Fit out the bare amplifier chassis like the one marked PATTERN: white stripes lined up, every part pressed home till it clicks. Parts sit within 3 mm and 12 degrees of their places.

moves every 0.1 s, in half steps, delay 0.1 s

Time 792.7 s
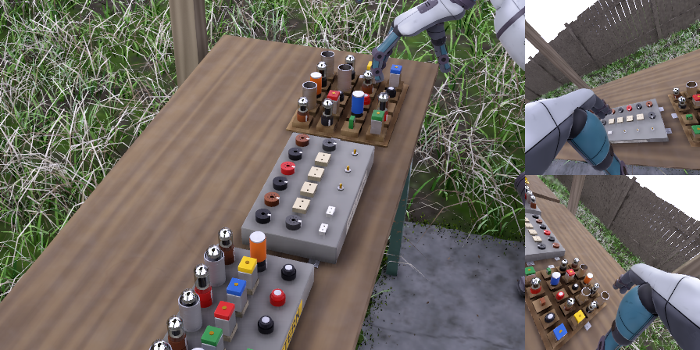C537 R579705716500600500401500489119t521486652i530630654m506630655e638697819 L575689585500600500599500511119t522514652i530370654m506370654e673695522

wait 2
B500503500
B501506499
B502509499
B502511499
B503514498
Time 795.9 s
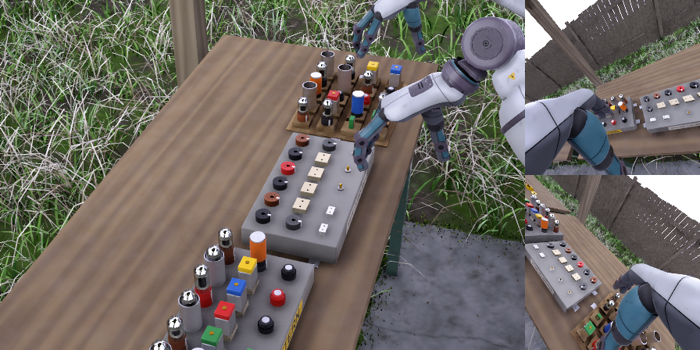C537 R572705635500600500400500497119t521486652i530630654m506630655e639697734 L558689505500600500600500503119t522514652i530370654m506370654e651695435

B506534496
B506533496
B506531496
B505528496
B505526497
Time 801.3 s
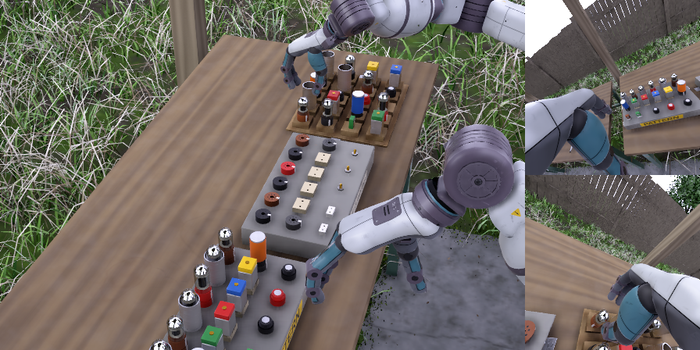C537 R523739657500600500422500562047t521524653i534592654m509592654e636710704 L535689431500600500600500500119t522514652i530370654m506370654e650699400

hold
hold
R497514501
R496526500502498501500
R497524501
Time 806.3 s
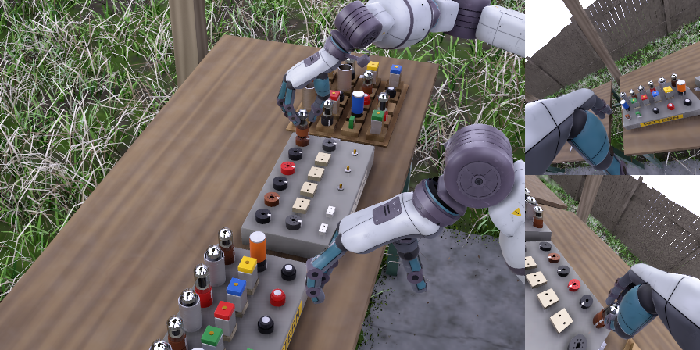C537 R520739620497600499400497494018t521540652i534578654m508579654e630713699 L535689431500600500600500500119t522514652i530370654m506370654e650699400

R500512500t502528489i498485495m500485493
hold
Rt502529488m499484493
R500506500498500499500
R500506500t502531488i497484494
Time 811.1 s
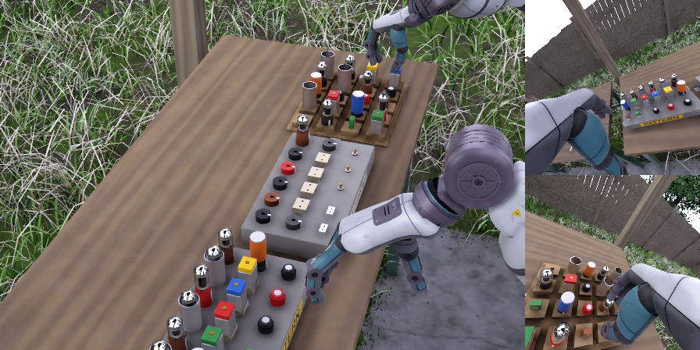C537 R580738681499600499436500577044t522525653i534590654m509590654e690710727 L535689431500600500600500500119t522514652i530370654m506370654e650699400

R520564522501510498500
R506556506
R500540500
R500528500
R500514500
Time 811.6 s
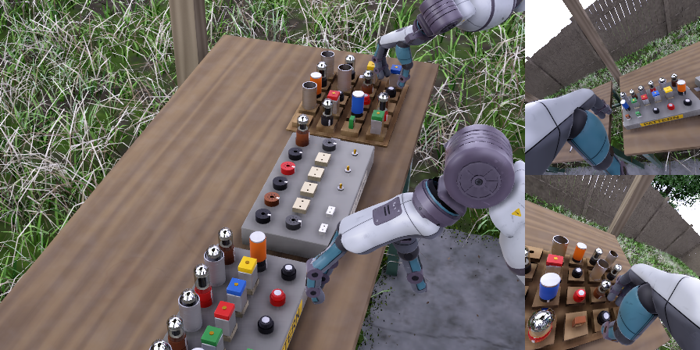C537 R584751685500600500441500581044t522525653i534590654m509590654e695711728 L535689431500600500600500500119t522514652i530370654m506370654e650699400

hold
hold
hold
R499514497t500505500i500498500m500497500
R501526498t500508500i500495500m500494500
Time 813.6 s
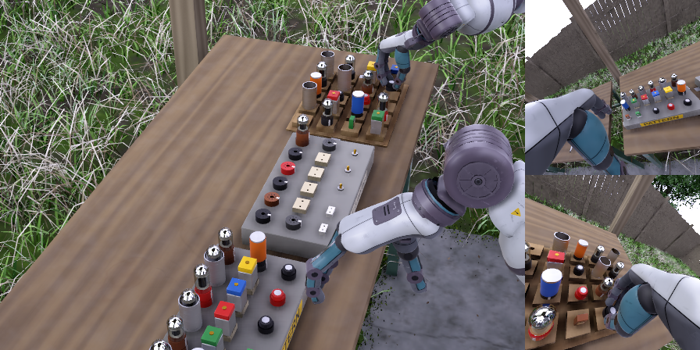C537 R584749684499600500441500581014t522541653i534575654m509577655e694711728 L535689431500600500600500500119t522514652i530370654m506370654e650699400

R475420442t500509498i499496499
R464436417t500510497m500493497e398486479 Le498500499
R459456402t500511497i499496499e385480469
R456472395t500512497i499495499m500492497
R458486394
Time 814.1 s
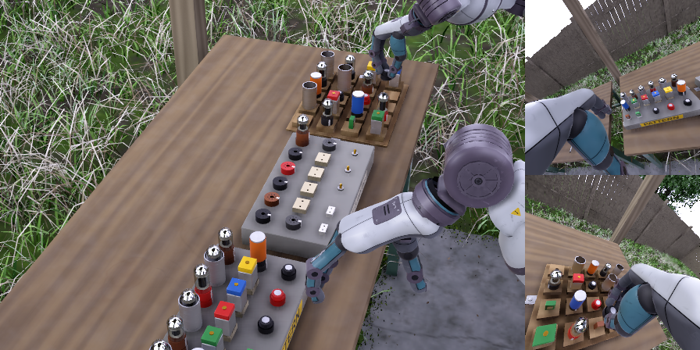C537 R575734663500600500441500581014t522542653i533575654m509577655e668708722 L535689431501600500600499500119t522514652i530370654m506370654e649699400

R456494393t501513496i499494498m500491496e388482449 Le505492496
R457502391t501514496e397462446
R459508392
R459512392t501516495i499494498m499489495
R458520394
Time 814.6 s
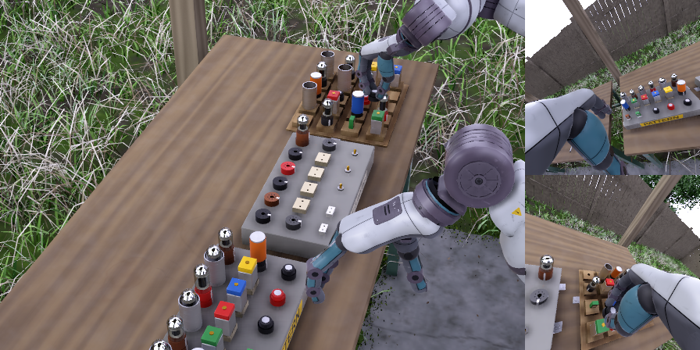C537 R563735635500600500441500581013t522542653i533574654m509577655e641703707 L535689431500600500600500500119t522514652i530370654m506370654e650698400

R458522397t502518495i499493498m499488495
R461524403e447382434 Le498500499
R465522415e463356437
R473520427499500502500e470374439 Le503496499
R475524438t501515495e470424446
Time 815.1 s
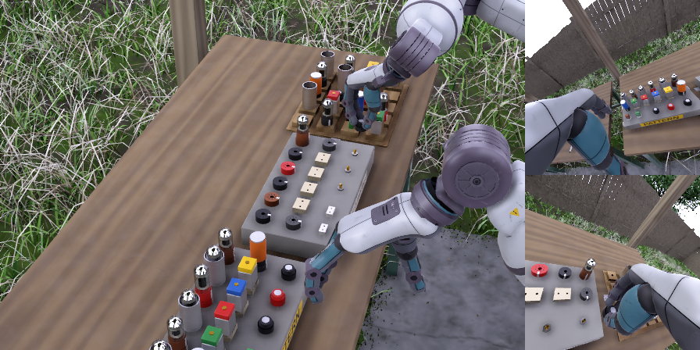C537 R554741612500600500440500580013t522543653i534574654m509577655e625686690 L535689431501600500600499500119t522514652i530370654m506370654e650698400

R482520461t501514495i499493498e477472465
R491520480t500513496i499494498m500489495e485496482
Rt500508497i499497499m500492496
R500502500t500509497
Rm499491496
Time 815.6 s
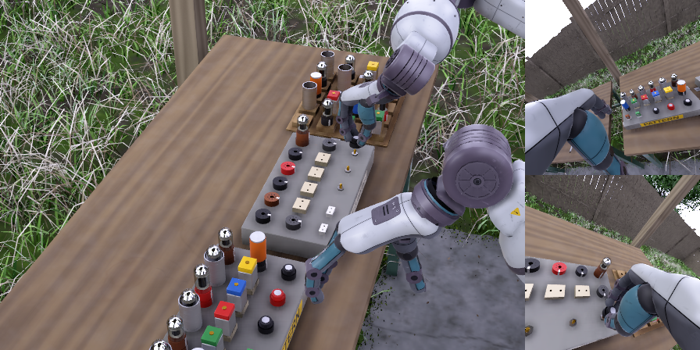C537 R551744606500600500441500580014t522541653i533574654m509576655e621682685 L535689431500600500600500500119t522514652i530370654m506370654e650698400

Rt501513497i499496499
R498500499m499490496
R497504498507500497500
R496506495510500495500
R497506493509500496500
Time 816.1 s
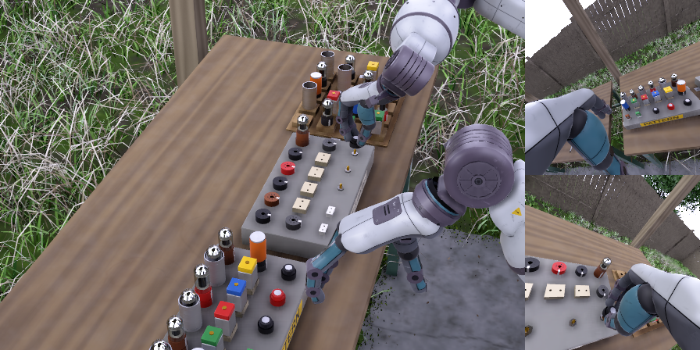C537 R551745606502600503440498580013t522542653i533574654m508576655e619681683 L535689431500600500600500500119t522514652i530370654m506370654e650698400

R499506494507500497500t500511497m500491496
R498510499t500510497i500496499e495492490
R500514500t500509497m500492496e498488492
R500516500i500497499e502486497
R500514500e501484494
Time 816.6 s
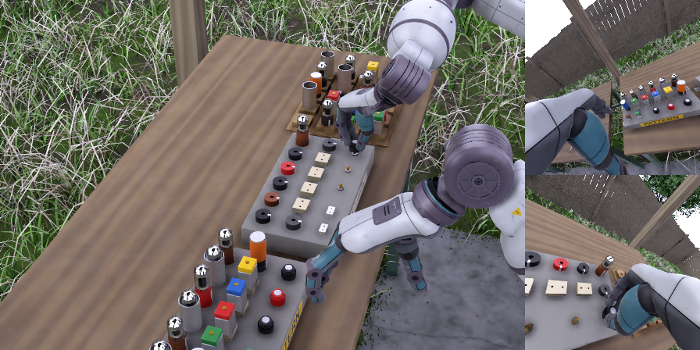C537 R551748605503600506441497580013t522541653i534574654m509576655e618679680 L535689431500600500600500500119t522514652i530370654m506370654e650698400

Rt500510497e500492496
Rt500512497i499496499m500491496
Rt501513496
Rm500490495
R500502500
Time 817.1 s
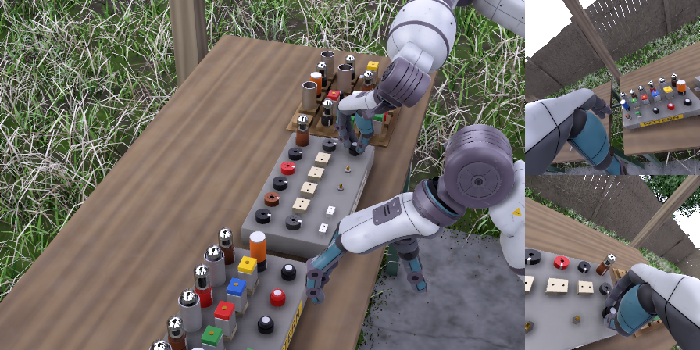C537 R551749605503600506440497580013t521541653i534574654m509576655e618678680 L535689431500600500600500500119t522514652i530370654m506370654e650698400

R500508500
R500514500
R500520500
R501526498t501514496i499496498m499489495
R500530500t502518495i499494498m499487495
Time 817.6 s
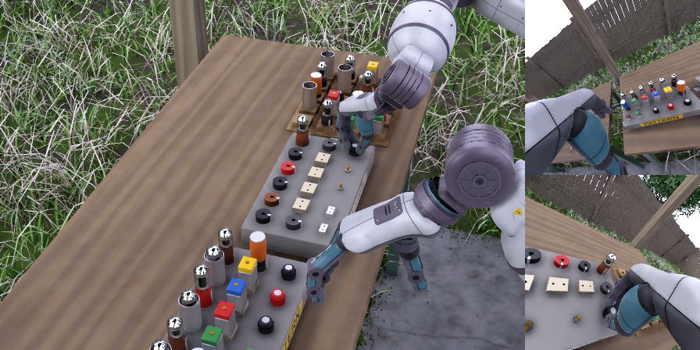C537 R551750605502600506441496580013t521542653i534574654m509577654e618679680 L535688431500600500600500500119t522514652i530370654m506370654e650698400

R500532500t503524492i498490497
Rt504529489i498488496m499484494
Rm499484493
hold
Rt504527490
R499528502
R499514502t504525491i498489496m500485494
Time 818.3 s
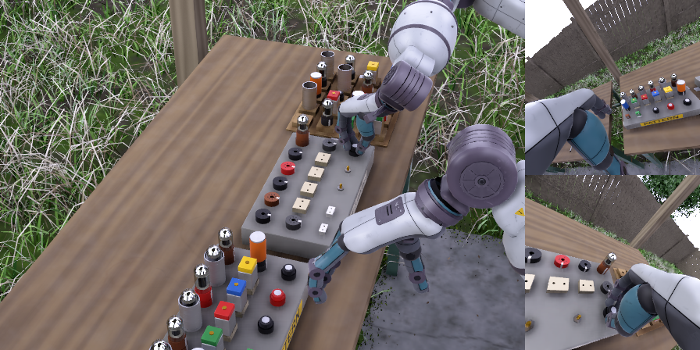C537 R551750605502600506441496580012t521543652i534574654m508577655e618679680 L536689431500600500600500500119t522514652i530370654m506370654e650698400

R499498502
R499496502
R500496500t503524492i498490497m499486494
Rt502522492i498491497m499487494
Rt502520493i498492497m499488494
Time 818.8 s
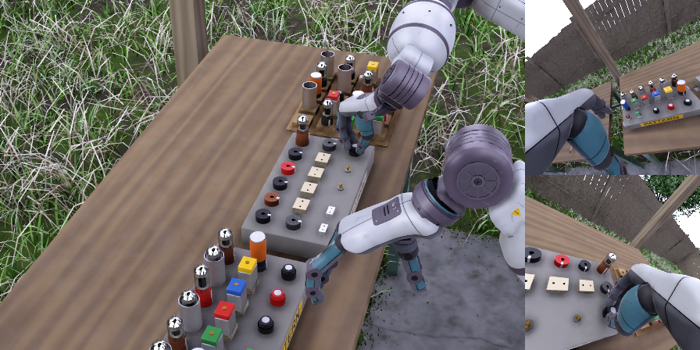C537 R551750605503600506440497580012t521543653i533574654m508577655e618679680 L535689431500600500600500500119t522514652i530370654m506370654e650698400

Rt501515495i499494498m500491496 L500500500
R500498500t501505499i500498500m500497499
R500500500t501500500i501500500m500501500
Rt500499500i500501500
R500500500m500502500
R499486502i499501500
R499472506500498500500t500498500i500503500m500503500
R493460531500490500500t500492500i500507500m500506500e528482527
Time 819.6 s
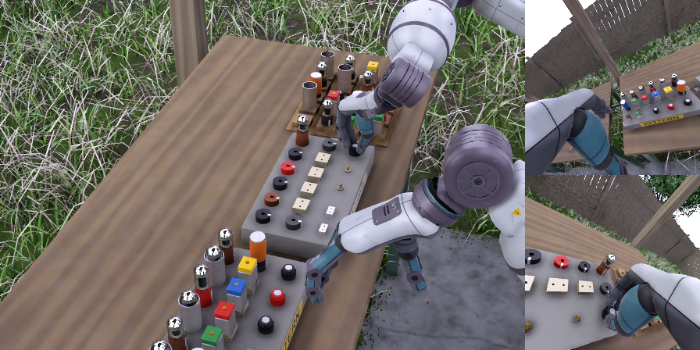C537 R550747606503600506440497580017t521540653i534576654m508580655e619678681 L535689431500600500600500500119t522514652i530370654m506370654e650698400

R487460560500480500500t500489500i500510500m500508499e551488555
R481466587497472501500t500488500i500511500m500509499e571504579
R479478602497466501500t500489500i500511500m500509499e582518588
R475484609496464500500i500507500
R475488609496464500500
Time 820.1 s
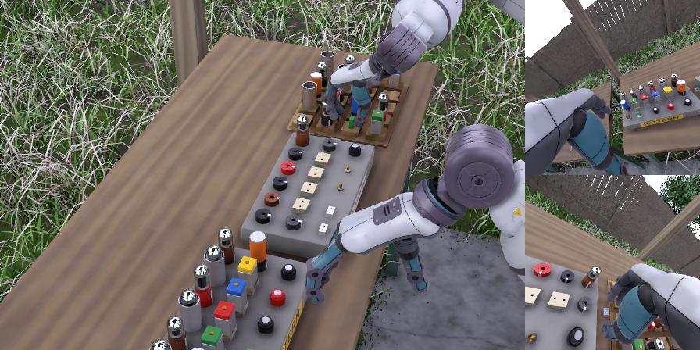C537 R546739627502600505422498562047t521524653i534592654m509592654e636680699 L535689431500600500600500500119t522514652i530370654m506370654e650698400

R473492608497462501500
R473494608497462501500e578560567
R474496611497464501500e576556559
R476500612496464502500e572542547
R474500611496464502500
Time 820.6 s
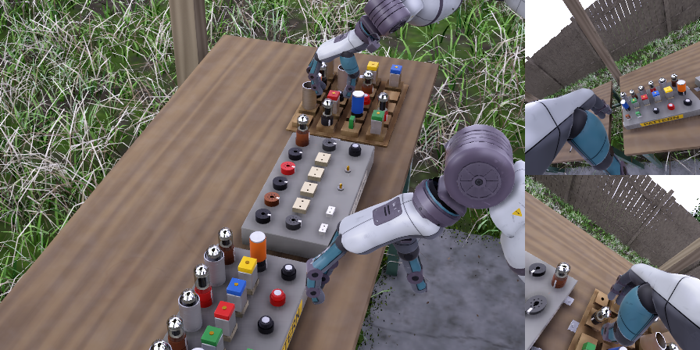C537 R539738656501600503406500533049t521523653i534593654m509593654e656691715 L535689431500600500600500500119t522514652i530370654m506370654e650698400

R473502608496464500500
R476502600497466501500
R479510591497470501500
R483510574496476502500e521512511
R486512557497480501500e513504506
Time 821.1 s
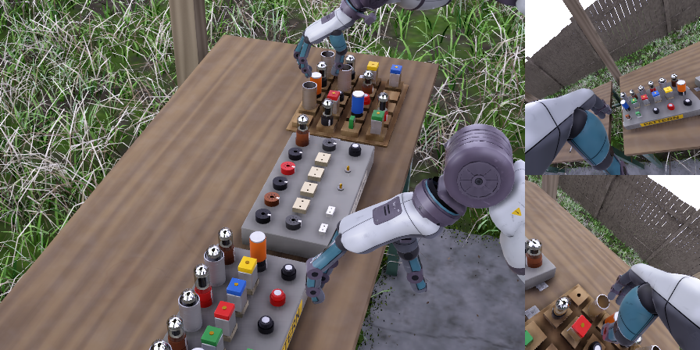C537 R534739681500600500400500505049t521523653i534593654m509593654e666698720 L535689431500600500600500500119t522514652i530370654m506370654e650698400

R490512539499486502500
R494514525500492500500
R496506510
hold
hold
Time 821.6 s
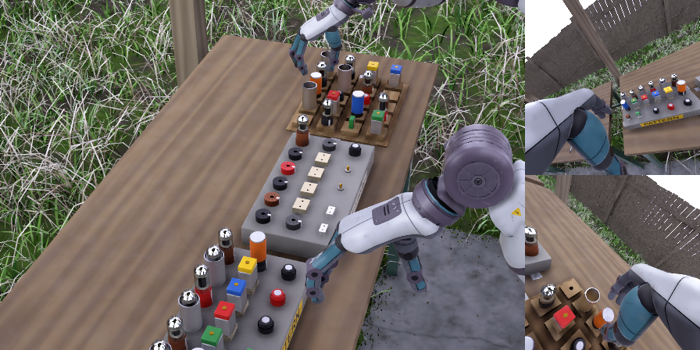C537 R532742686500600500400500497049t521523653i534593654m509593654e667699721 L535689431500600500600500500119t522514652i530370654m506370654e650698400

R500500500
R500504500t500503500i500499500m501499500
R501522503t500506500i500495500m501495500
R501538503t500509500i500492500m500492500
R502542501t500511500i500490500m500490500
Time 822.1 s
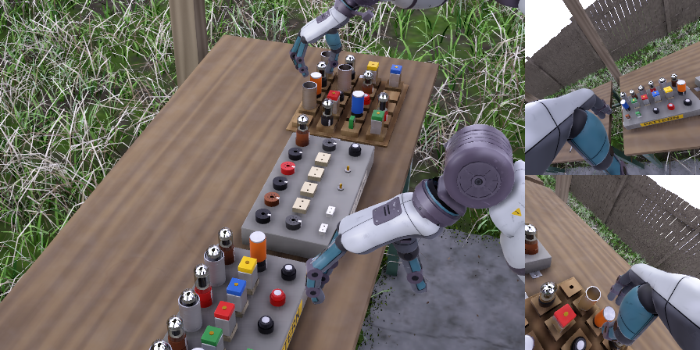C537 R533747687500600500400500498036t521530653i534586655m509587654e668700721 L535689431500600500600500500119t522514652i530370654m506370654e650698400

R501534498t500510500i500489500m500489500
R501520498t500502500i500498500m500498500
R500510500t502514496i499494498m499495498
R500506500t504529489i498487495m499488494
Rt505537485i498482494m499483493
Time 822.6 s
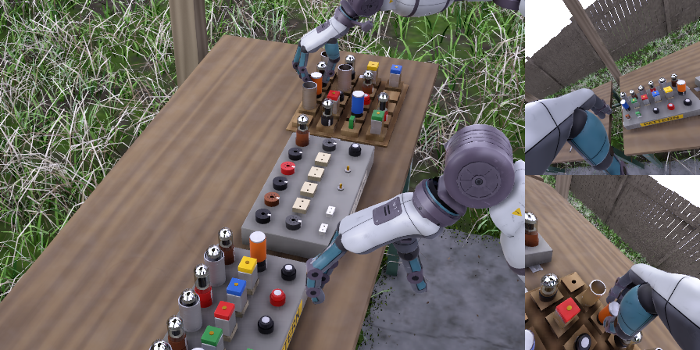C537 R533750687500600500400500498023t522538652i534581654m509581654e668701721 L535689431500600500600500500119t522514652i530370654m506370654e650698400

Rt504534486
Rt504535485i497480493m499482492
hold
Rm499481493
R499492502
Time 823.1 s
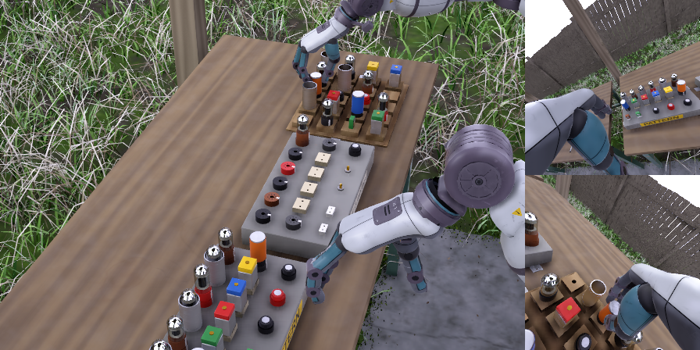C537 R533750687500600500400500498021t522539652i534581654m508581653e668701721 L535689431500600500600500500119t522514652i530370654m506370654e650698400

R499476502
R498450499
R499428494500502500500
R502410478500508500500t503534486m500482492e486470492
R503404457502516501500e486460489
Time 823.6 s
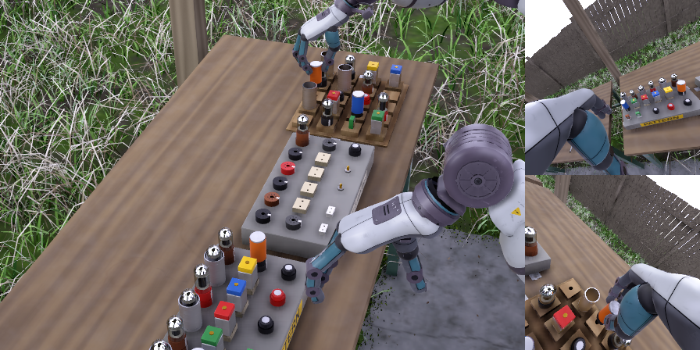C537 R533737685500600499400500500021t522539652i534581654m508581654e667698720 L535689431500600500600500500119t522514652i530370654m506370654e650698400

R504416432502526501500
R505438412501532498500t502533487i497481494m500483493
R504456399500536500500e449478473
R506472395500538500500
R506488395500540500500t502532487
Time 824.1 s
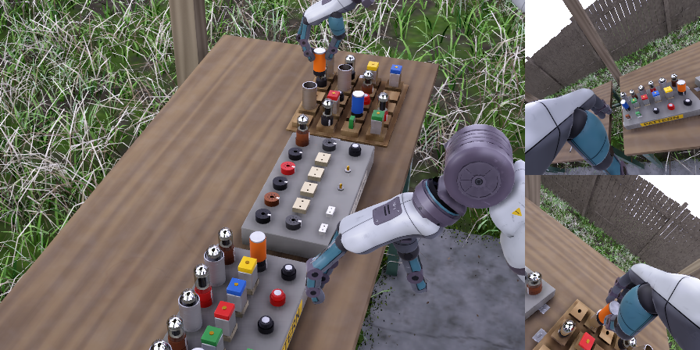C537 R534721663499600499404500528021t522539652i534580654m508581654e656690714 L535689431500600500600500500119t522514652i530370654m506370654e650698400

R507494394500540500500i497482494m500484493
R505502393501538498500t502531488
R505508393501538498500t502530488i497483494e425462439
R505518393500538500500
R506524395500538500500
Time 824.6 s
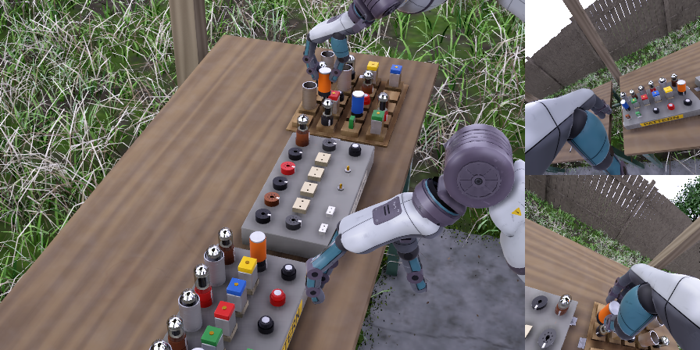C537 R535722635499600500420500560021t522539652i534580654m509581654e638682701 L535689431500600500600500500119t522514652i530370654m506370654e650698400

R505532404501536498500e426476426
R503536415501532498500e437476431
R503538434500524500500e452484444
R503540453500516500500
R503532476500510500500
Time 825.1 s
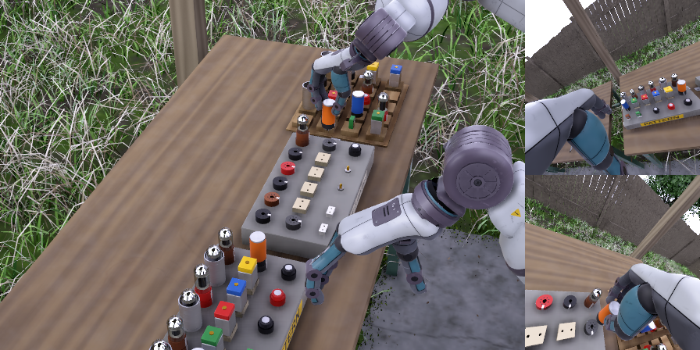C537 R536731615499600500438499578021t522539652i534580654m509581654e623678685 L535689431500600500600500500119t522514652i530370654m506370654e650697400

R502526489
R499514497
hold
hold
hold
R503500499501500498500
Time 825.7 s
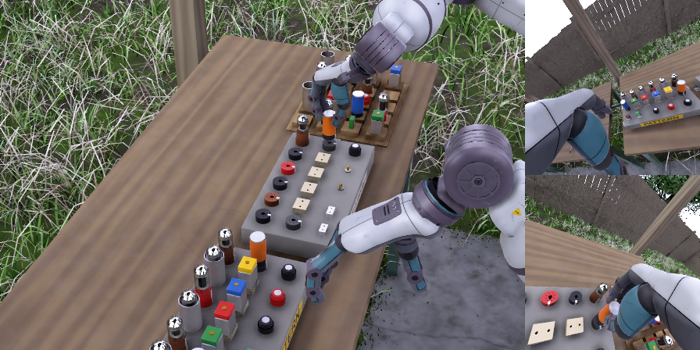C537 R536735613499600500439499580021t522539652i534580654m509581654e621679684 L535689431500600500600500500119t522514652i530370654m506370654e650697400

R504500498
R502506497501500498500
R501512498
R500516500
R500516500
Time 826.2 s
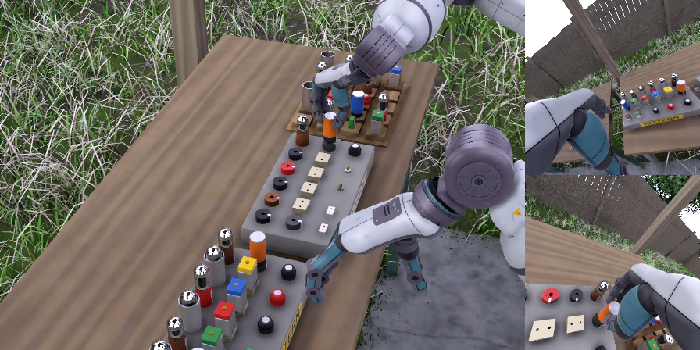C537 R536737613500600501440499580021t522538652i534580654m509580654e620680684 L535689431500600500600500500119t522514652i530370654m506370654e650697400

Rt502532487i497482494
R500510500
R500508500t502534487i497481494m499483493
hold
R500508500
R500516500t503535485m499482492
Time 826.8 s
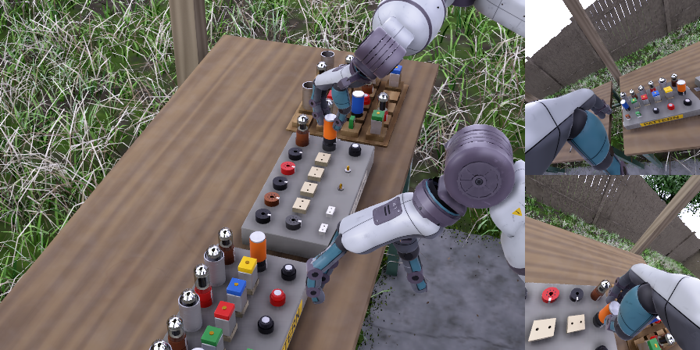C537 R536738613500600501440499580021t521539652i535580654m509580654e620680684 L535689431500600500600500500119t522514652i530370654m506370654e650697400

R501526498i496481493
R501534498
R502540501t505536485i497482494m500483493
R500544500
R500548500
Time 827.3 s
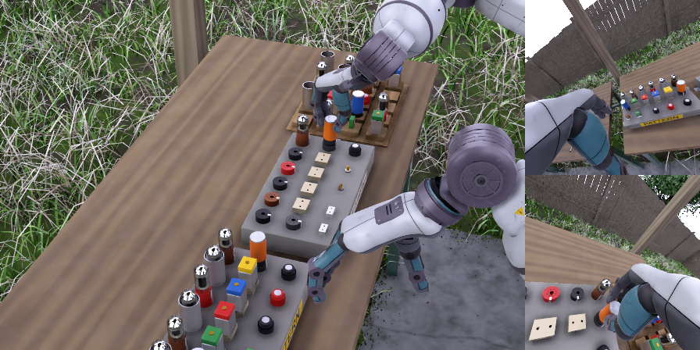C537 R537740613499600501440498580021t522540652i535580654m508581653e620682684 L536688431500600500600500500119t522514652i530370654m506370654e650697400

R500540500
hold
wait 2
R500516500
R500498500
R500494500
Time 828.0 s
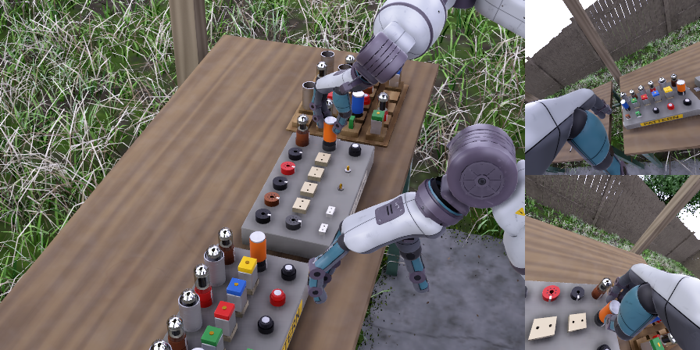C537 R537740613500600501440499580021t522540652i535581654m508581653e620682684 L535689431500600500600500500119t522514652i530370654m506370654e650698400

hold
hold
hold
R500498500t503527490i497485496m500486495
Rt501510498i499495499m500495499
R500500500t500499500i500501500m499500500
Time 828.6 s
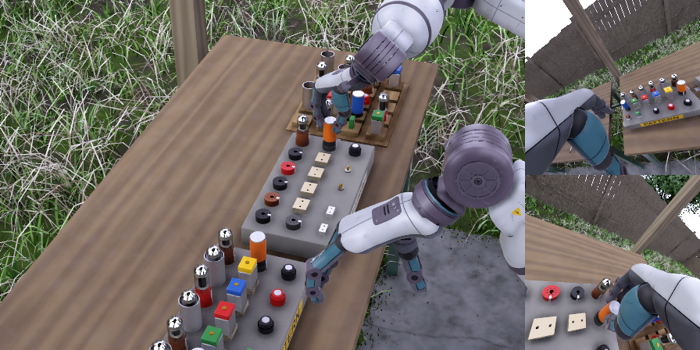C537 R537739613500600501439499580022t522539652i535581655m509581654e620681684 L535689431500600500600500500119t522514652i530370654m506370654e650697400

R500498500m500501500
R500486500t500500499e504484498
R502472501i500501500m500501500e506482499
R508456514500496500500t500498500i500503500m500503500e515482509
R515454533500492500500t500492501i499507500m500507500
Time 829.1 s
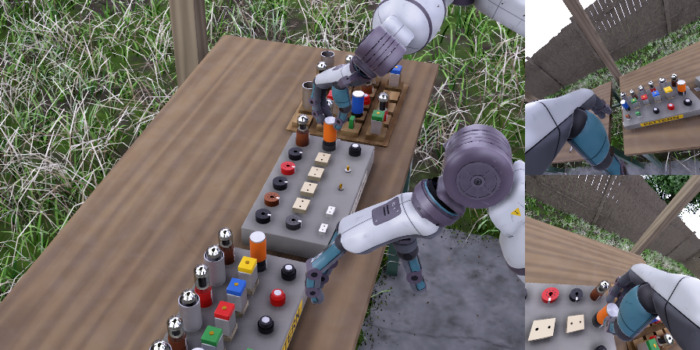C537 R537734614501600501439499579027t522537652i535584655m508584654e622679684 L535689431500600500600500500119t522514652i530370654m506370654e650698400

R525470562500484500500t499489501i499508500m501508500
R535494585500478500500i499504500m501505500
R539510597498474499500m500501500
R540516595498474499500
R541518594498474499500m500499500e597536579
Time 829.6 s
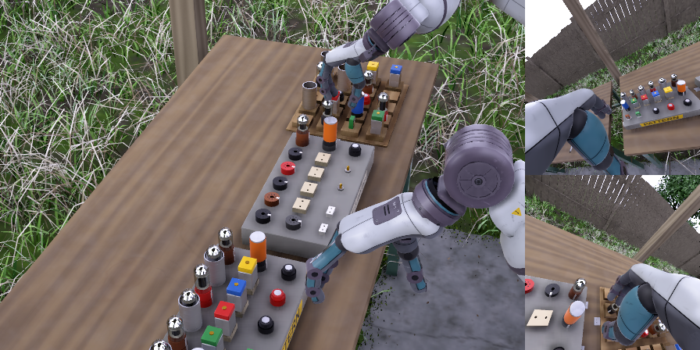C537 R546732635500600501425500566044t521526653i534590655m509591654e641684704 L535689431500600500600500500119t522514652i530370654m506370654e650698400

R539522592498476499500e604538576
R539524592497476501500e603544566
R538530591500476500500e601552560
R538532591500476500500e602550551
R535536588498476499500e600546543
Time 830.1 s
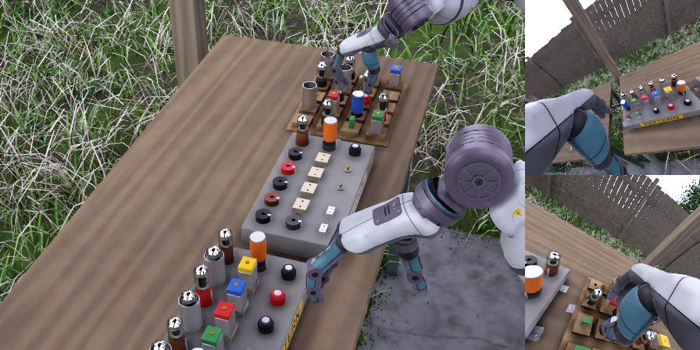C537 R556739658500600501412500547044t521526653i534590655m509590654e668695720 L535689431500600500600500500119t522514652i530370654m506370654e650697400

R533540579498478499500
R529540567498482499500
R522542551499486502500
R516538536499492502500
R509532520500496500500
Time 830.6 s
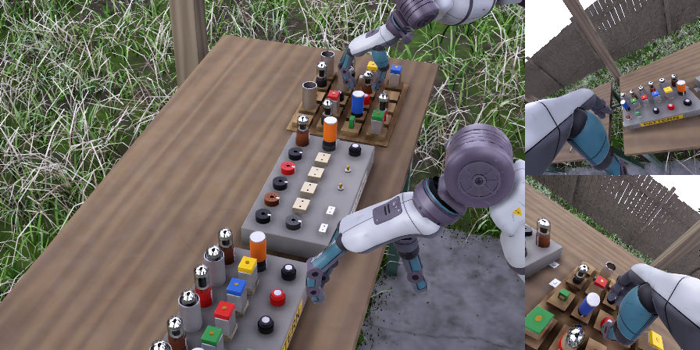C537 R563750675500600500406500533044t521526653i534590655m509590654e687705727 L535689431500600500600500500119t522514652i530370654m506370654e650698400

R503524507
R501514503500498500500
hold
R500500500500500500500
hold
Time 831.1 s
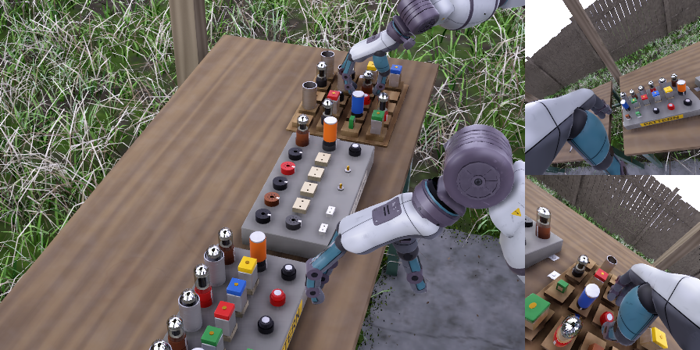C537 R564753676500600500405500532044t521526653i534590655m509590654e688706727 L535689431500600500600500500119t522514652i530370654m506370654e650698400

hold
R505502503
R510504506
R509504505
hold
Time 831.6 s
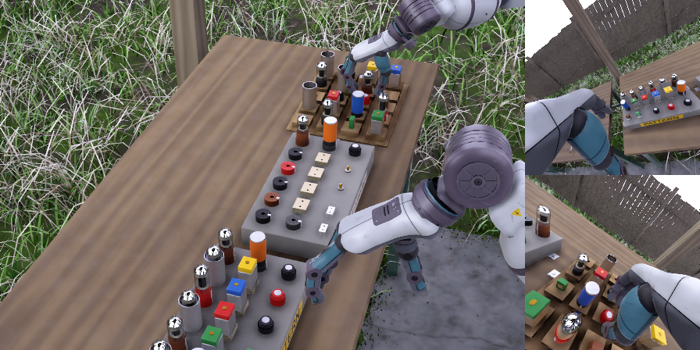C537 R565753676500600500405500532044t521526653i534590655m509590654e690707727 L535689431500600500600500500119t522514652i530370654m506370654e650698400

hold
hold
R500512500t500503500i500497500m500497500
R502522501t500506500i500493500m500494500
R502524501t500509500i500490500m500491500
R500518500t500510500i500489500m500490500
